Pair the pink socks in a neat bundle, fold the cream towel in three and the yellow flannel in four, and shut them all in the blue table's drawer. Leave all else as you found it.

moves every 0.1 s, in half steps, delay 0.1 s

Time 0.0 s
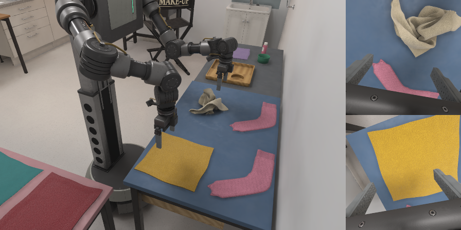C536 R498676446500600500543500590110e447581427 L570667546500600500543500590110e508633586

hold
L503498501499500498500
L511496502500502493500
L526488507499506484500
L544480509499512472500
L562466510495518460500
L570454509496526450500
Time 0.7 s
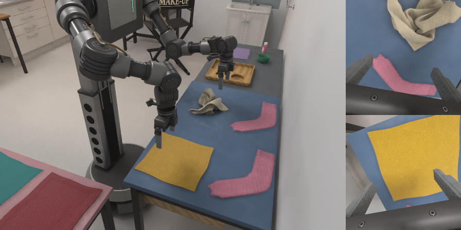C536 R498676446500600500543500590110e447581427 L575665547509600499546496589110e509634588

L572440500495536441500
L562428488497548433500
L541418471496560428500
L505412449498574427500
L464414428502590430500e532496599
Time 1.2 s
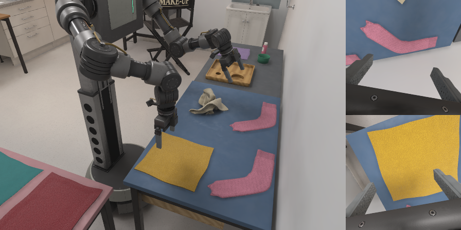C536 R498676446500600500543500590110e447581427 L589650546553584486564471571110e515636604

L428418413511602433500e547476593
L416424416525606436500e568448582
L430430434538600437500e586418568
L456440462549590437500e596392559
L477456494558582438500e594374560
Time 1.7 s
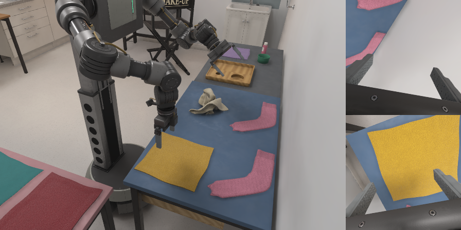C536 R498676446500600500543500590110e447581427 L576632529564556447569428507110e527628625

L490474525564576441500e587362563
L500492558569570448500e572360570
L509508587568560455500e554362575
L520518614571552463500e540364579
L525524637571546470500e524368580
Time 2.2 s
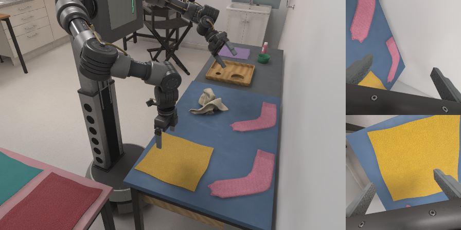C536 R498676446500600500543500590110e447581427 L573627535554559440516423438110e545598640

L527526654569540478500e510378584
L523524667563532487500e494388583
L517520671559526495500e486404584
L508516669553520501500e478416576
L500514660547516505500e472432571
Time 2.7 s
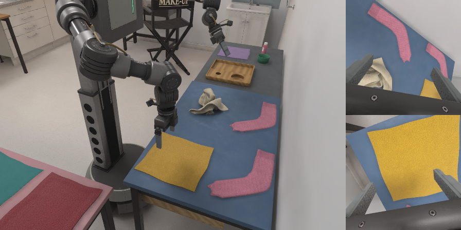C536 R498676446500600500543500590110e447581427 L578633571549578461481465408110e546571660

L493514646540512507500e473444561
L488510630534510509500e471452555
L485508608528508510500e471464548
L483506590521504510500e476470537
L484506570515504509500e479480530
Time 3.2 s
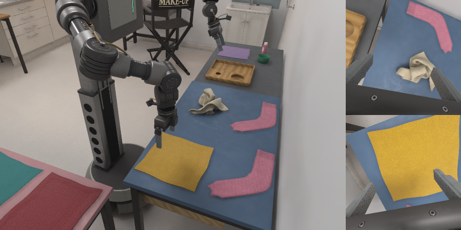C536 R498676446500600500543500590110e447581427 L576636604541590482472494404110e539559675

L487504549512502507500e485490522
L492500527e492496513
L495500511e498496501
hold
L500500500
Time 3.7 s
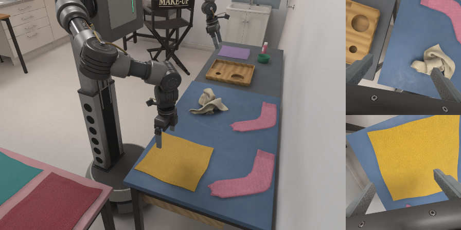C536 R498676446500600500543500590110e447581427 L573637615536593489471500404110e536556680

R500498500
hold
R503492522502486499493 L500500500500500500493
R507478562503462501500
R514464598504440499487 L500500500500500500492
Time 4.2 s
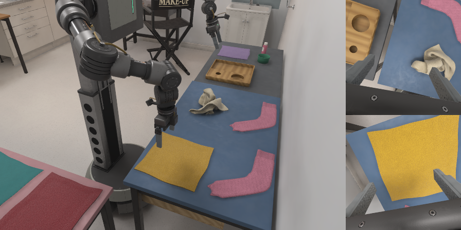C536 R498675448500600501539499592109e447581427 L573637615536593489471500404103e536556679

R515458614506430498500e555476529
R516458616507428500493e560464533 L501500502500500500494
R514458615507428500500e563462538
R514458613506428498494e564462542 L500500500500500500493
R513458611506428498500e561466546
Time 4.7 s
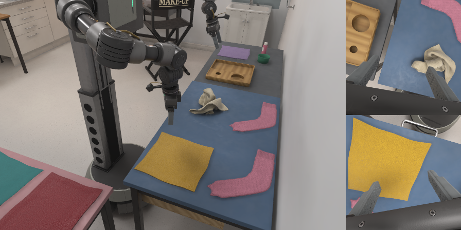C536 R501666475499600505483495598085e458575433 L573637615536593489471500404085e536556679

R514458613508428497493e563472552 L500500500500500500493
R514460615508428497500e561474556
R515460614508430497493e560472561 L500500500498500501494
R515458614508430495500e563458566
R514458613508430495494e559450571 L500498500500500500493
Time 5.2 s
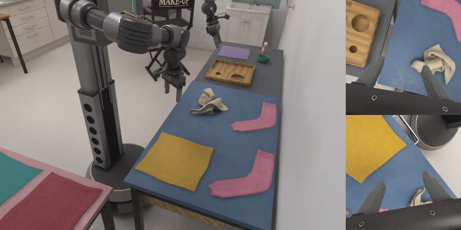C536 R505656501497599510432491572070e473568446 L573637615536593489471500404071e536555679

R513460611508430495500e555452576
R514458613507430493493 L499496498500500500494
R515458614509430492500
R513460614509430492494 L500502500500500500493
R514458613511430491500
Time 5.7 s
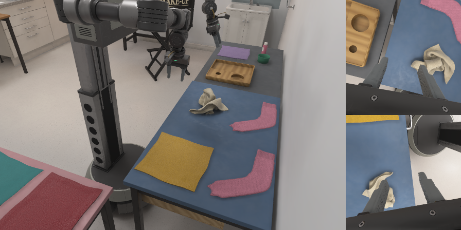C536 R508647528496599514403493523052e486558464 L573637615536593489471500404052e536556679

R514458613511430491493 L500500500500500500493
R514458613511430491500
R512466590507444493500e522470577
R505482552504468495500e511478546
R503494515
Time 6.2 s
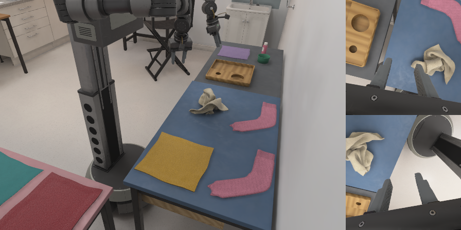C536 R511638552493598518404499470044e493551484 L573637615536593489471500404044e536556679

hold
hold
hold
hold
R499504503 L499502503
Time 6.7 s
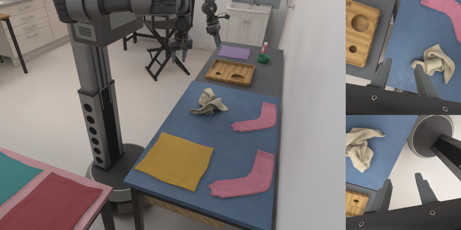C536 R511637553494598519405500469044e493550486 L573637615536593489471500404044e536556679

R498512501e500514500 L498512501e500512500
R499526498e500526500 L500526500e500526500
R501540497e499540498 L499542498e502542499
R501552497e500550500 L502552499e502550499
R500560500e500558500 L500560500e502554499
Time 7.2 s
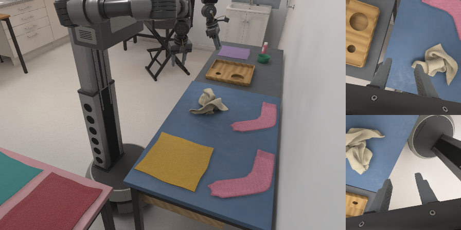C536 R511643553494598519405500469044e493554486 L573643615536593489471500404044e536560679

R498558501e500558500 L500558500e502554499
R500552500e500552500 L498552501e500552500
R500550500e500552500 L498550501e500552500
R499550498e500550500 L500548500e500552500
R500548500e500550500 L499548498e500550500
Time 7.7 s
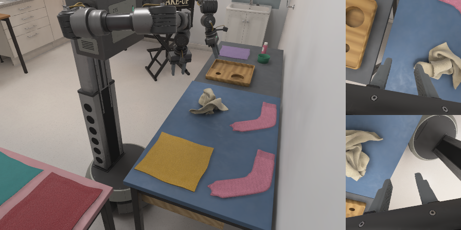C536 R511656553494598519405500469044e493567486 L573656615536593489471500404044e536572679

R500548500e500548500 L500550500e500550500
R500546500e500546500 L500548500e500548500
R498548501e500546500 L500546500e500548500
R498548501e500548500 L500546500e500548500
R499548498e500550500 L499548498e500550500
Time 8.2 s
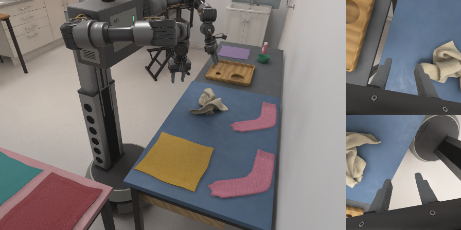C536 R511668553494598519405500469044e494579486 L573667615536593489471500404044e536584679

R499542498e499544498 L500542500e500546500
R500530500e499534498 L500530500e500538500
R500516500 L500514500
hold
hold
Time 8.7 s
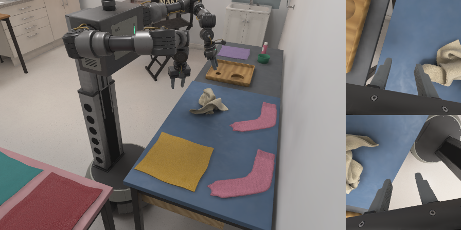C536 R511675553494598519405500469044e493588486 L573675615536593489471500404044e536593680

hold
hold
R500500500
B508500504
B521500512
B538501522
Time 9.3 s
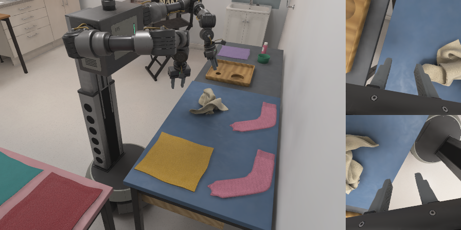C536 R511675553494598519405500469044e494588485 L573674615536593489471500404044e537593679

L508508497 B550501529
L509508499 B558502532
R507504500 B558502531
B552501529
L495496503500500500500 B540501522
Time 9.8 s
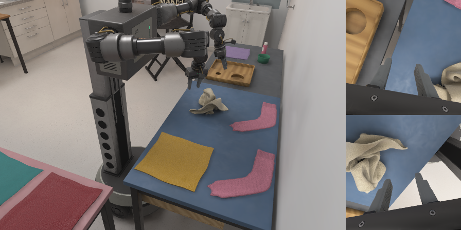C536 R536675553492598518408500460044e525588484 L592675621536593493481500402044e548593682

B524500514
R491496500 L493494499 B512500505
R491496500 B514500491
B526500479
L504502494 B542499467
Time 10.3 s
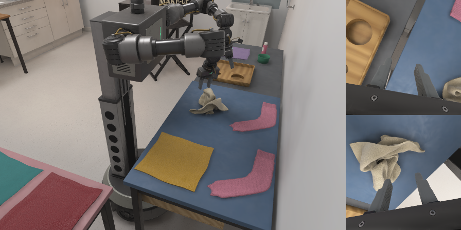C536 R548675553492598518410500457044e540588483 L601674623537593494484500401044e557593681

R515508490 B553498458
B559498454
B557498458
B550498464
B538499471
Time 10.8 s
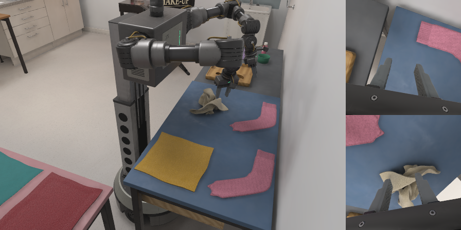C536 R571676529493598519405499469044e553588462 L634676591535593489471500404044e596593656

B521500484
R496498505 L496498505
hold
hold
hold
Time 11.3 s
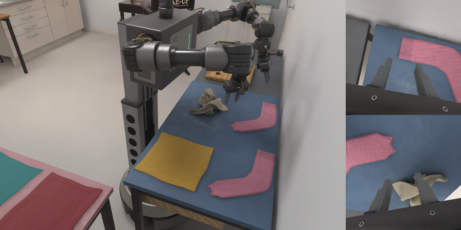C536 R578675519495598519403500475044e557588453 L644675578535593487465500406044e611593644

hold
hold
L500500500
R497498502
hold
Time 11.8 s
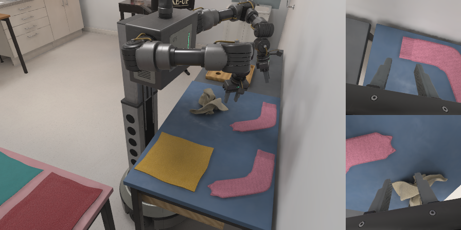C536 R578675519495598519403500475044e557588453 L644675578535593487466500406044e611593644

hold
hold
R517530490 L516530491
R533558483 L529558481
R543580478 L539580476
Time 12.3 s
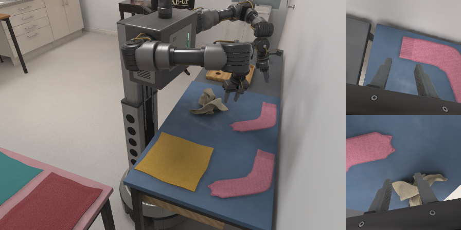C536 R579676519495598519403500475044e557588453 L644676578535593487466500406044e611594644

R548582477500498500500 L544580472
R548582477 L543580473
R542574479 L538574474
R528548487 L524550482
R511522494
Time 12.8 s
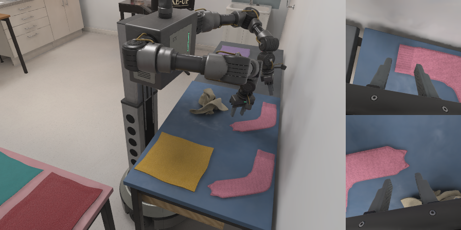C536 R589695514494598519403500474044e559601456 L654694572534593487466500406044e616603635

hold
hold
hold
hold
R503532500 L502534499e503512490
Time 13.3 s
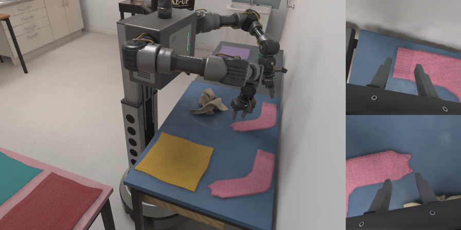C536 R591698514495598519403500474044e559603457 L655697571535593487466500406044e616605633

R504564502 L502564499500502497500
R502580503 L500580500
R503568500 L500568500
R501554502 L499554498
R497542500 L497542500
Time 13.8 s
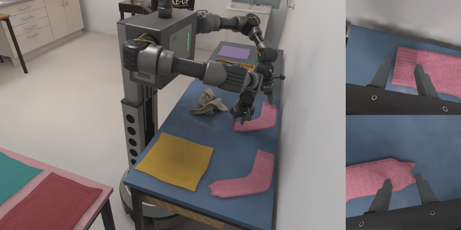C536 R591710514495598519403500474044e559612460 L656709571536593487465501406044e617611631

R497526500 L499526498
hold
hold
hold
R503510500500500503490 L498512501502500503460
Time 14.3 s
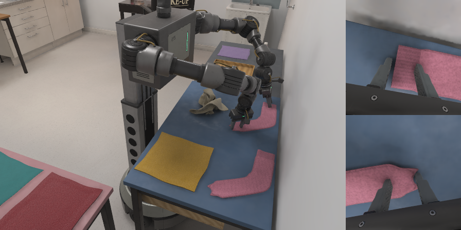C536 R591714514496598519403501474044e558615461 L656713570537592486465500406043e617614630

R506508501501500502490 L496508498502500503460
R511506502501500502490 L496508491502500503460
R518506504500500500500 L494508485501502502460
R522506506500500500500 L494506485
R519504506500500500490 L495506486501500502500
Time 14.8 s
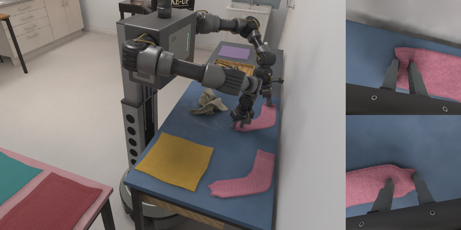C536 R593714514496598519404501474034e559615462 L655713568535592485465499406013e617614629

R514504505502500499490 L496506491
R506504501500500500490 L498506494
R502504499500500500490 L498504497500500500500
R500496497500500500493e503488500 L499496498
R500458497500500500493 L500460500
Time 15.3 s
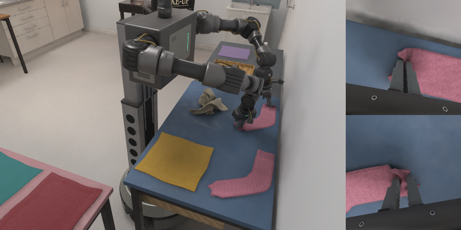C536 R596714515496598520404502474014e559615464 L654713567535592486465499406003e618614628

R500416500 L500416500e501448512
R500382500500500500495 L500382500
R496382501 L498382501
R497420500 L497420500
hold
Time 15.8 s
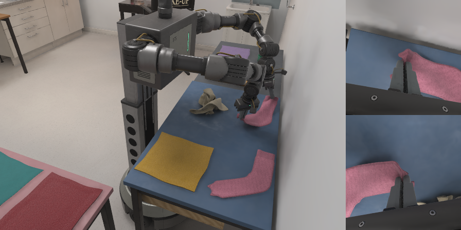C536 R596696515497598519404502474003e560602460 L654695567535592485465498406003e617604631

hold
hold
hold
hold
hold
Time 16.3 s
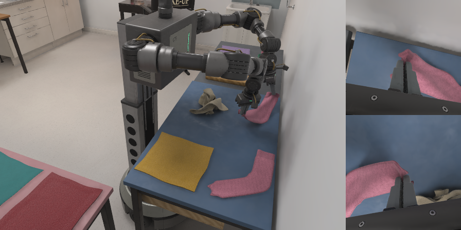C536 R596691515496598520404502474003e559599460 L654691567535593485465498406003e617602632

hold
hold
hold
hold
R488498457 L486498461
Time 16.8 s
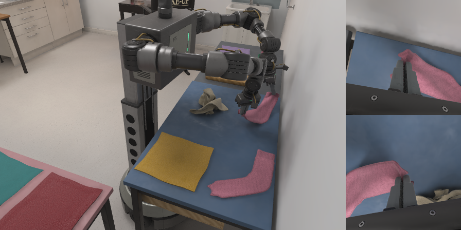C536 R596691515496598520404502474003e559599460 L654691567535592485465499406003e617602632

R479498414500498500500 L472498421
R472498379500496500500 L462500389
R470500375501494502500e461484404 L461500384e526496391
R468498379e459478411 L462498389
R470498385500496500500 L463498396500498500500
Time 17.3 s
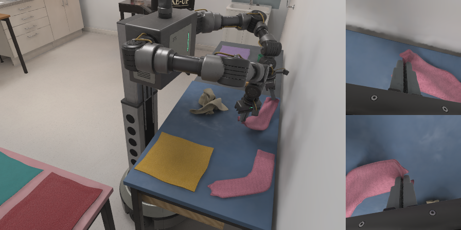C536 R592691497496598520404502472003e554597444 L648691550535592486465499406003e622602616

R471498387498496501500 L461500397
R471500384498494501500 L462500391
R472498381 L462500389
R469500381500496500500 L462500389
R470498383500496500500 L462500391
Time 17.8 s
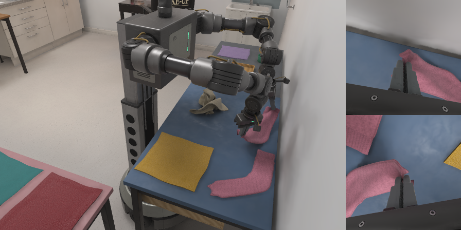C536 R585691470495598519405501468003e543594425 L640691525535593486466499406003e624603590

R470498385500494500500 L462498391500498500500e478502387
R471498384e449484451 L461500394e471500390
R471498384500496500500e449482455 L463500393
R472498381500496500500 L462498391
R470498383498494501500 L462498391
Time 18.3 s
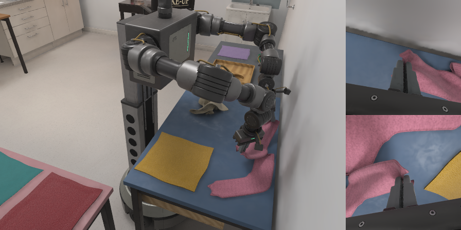C536 R578691442495598519406502465003e531591412 L631691499535593486467499406003e619604563

R470498383 L462498391
R471498384498496501500e462510469 L463500393
R471500384500496500500 L463500393499498498500
R473504386500494500500e471522474 L463504396
R475518402 L468524409
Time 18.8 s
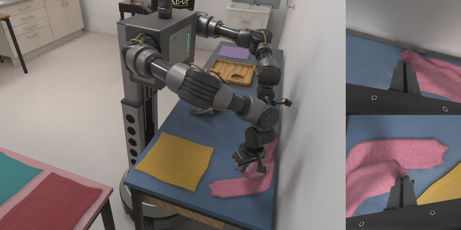C536 R572690415494598519408502462003e521592404 L623691474535593487467499406003e605606539

R481532424 L475546429
R486550461e499548496 L487566460
R488560491497502500500 L495574484498502501500
R479558518497510500500 L500564500498506501500
R468550534499516498500 L497548502500508500500
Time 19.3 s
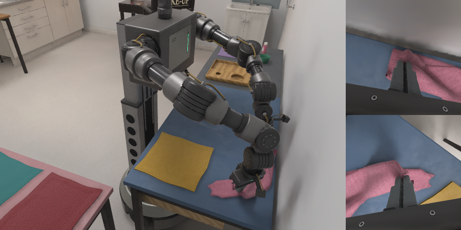C536 R567699399493598519408501460003e519601402 L618702459535593487467499406003e591615524

R458542544502520499500 L495532504499510498500
R452538546502522499500 L492522503499510498500
R452536546500522500500 L495518504500512500500
R455534543500522500531 L496518505500510500531
R459522528 L504512515500508500500
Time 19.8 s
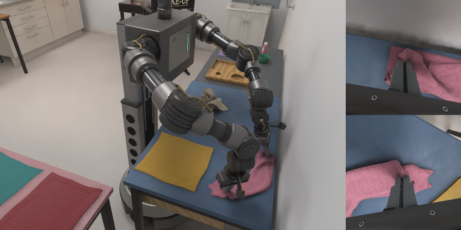C536 R558709408497598519403502475003e508607396 L617710459535592483460499408003e591620526

R466506511 L508502521
R477496499 L509496518
hold
hold
hold
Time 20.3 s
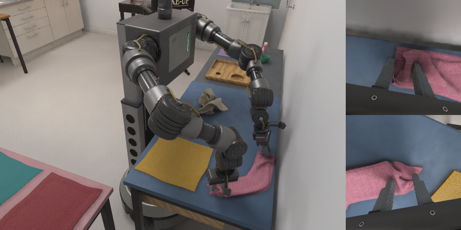C536 R551711412498598519402502481034e501609393 L618711462534592482457499410034e595620529

hold
hold
hold
R500464500497502500503 L500460507e514466505
R500432500493502498520 L500422517500500500503
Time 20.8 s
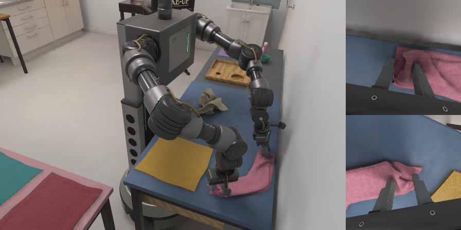C536 R551711412498598519402502481034e501609393 L618711462534592482457499410034e595620529

R501414502478502494500 L501398539
R499430506466500491500 L497408560
R502456503468500491500 L500424580
R503482500 L501438592501500502504
Re500498500 L501450599e553444578
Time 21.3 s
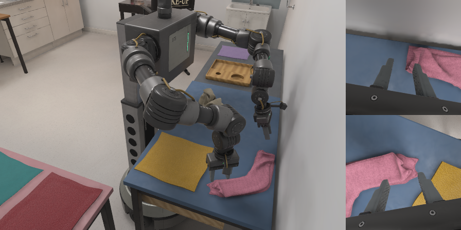C536 R551696412504600501402504481054e498599392 L617691474534592482457498410041e606605539

L499452600e546436578
L499454603e536426573
L496454605501500502505e530428575
L497454607e527434580
L498456598
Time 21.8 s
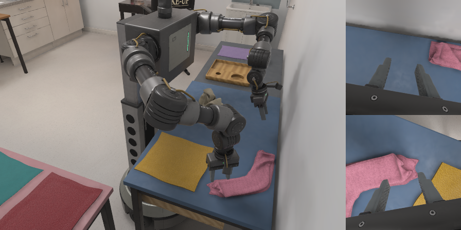C536 R551697411504600501402504481054e498599392 L617680497534592482457498410046e616591557

L500472567
L500488530
hold
R499500498
hold
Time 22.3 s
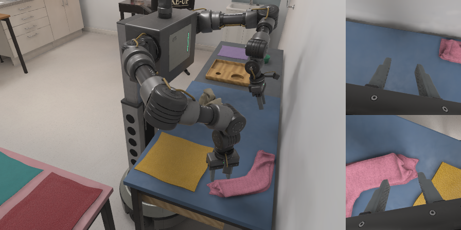C536 R551697412504600501402504481054e498600392 L617675508533593482457498410046e619584568

R498516501
R494548502e510522503
R491574502500498503500
R492578499
R496564498
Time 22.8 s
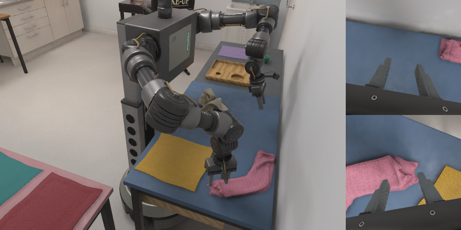C536 R550706412503600501402503481054e500603392 L617675508533593482457498410046e619584568

R497550500
R500534500500500497460
R501518502500500497460
R507506502501500494460
R512506503501500492460
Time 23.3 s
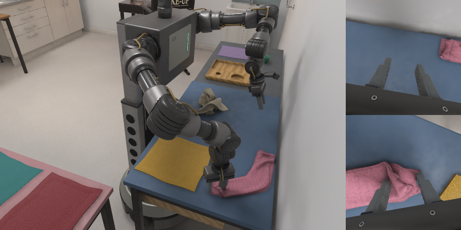C536 R551714412504600501402504480043e501609393 L616675508533593482457498410046e619584568

R517506502502500486490
R520506503503500483490
R515506504502500486494
R511506502503500490491
R507508502504500495477
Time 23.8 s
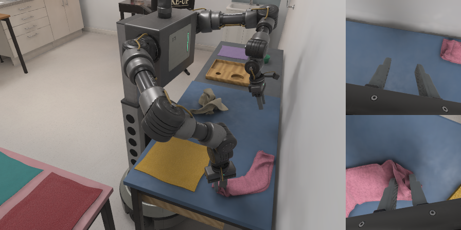C536 R554714413515599502403515481016e497611392 L616675508533593482457498410046e619584568

R504504499
R508488504
R516460511500500500500
R525432517
R528418521
